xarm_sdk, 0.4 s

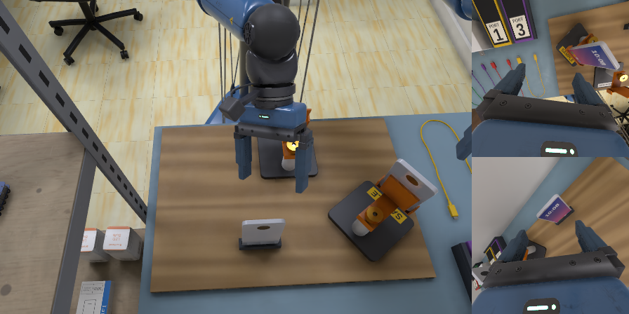R 605 -63 1022, 63 0 -77, -44 -82 -36, 94. L 622 269 1086, 10 -2 -99, -35 -93 -2, 94. Base. Camera 838 -128 1509, -49 1 -87, 5 100 -1
right.set_servo_cartesian([605.3, -63.3, 1022.3, -154.9, -31.4, -41.7])
right.set_gripper_position(850)
left.set_servo_cartesian([622.3, 269.1, 1086.2, -179.0, -6.0, -20.9])
left.set_gripper_position(850)
base.move(0.0, 0.0, 0.0)

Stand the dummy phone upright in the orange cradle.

right.set_servo_cartesian([627.5, -75.9, 1030.1, -171.3, -46.9, -11.5])
left.set_servo_cartesian([622.4, 269.1, 1086.2, -179.0, -6.0, -20.9])
base.move(-0.1, 0.0, 0.0)
